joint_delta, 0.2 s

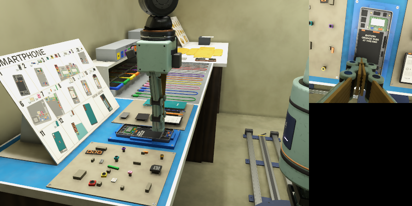R joints -30 33 127 0 20 30, 545 299 859, 0 0 -100, 1 -100 0, 0. Torso joints 77. Camera 363 975 1181, 26 -90 -35, -96 -27 -1

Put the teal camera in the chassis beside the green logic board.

R478517442503542519517
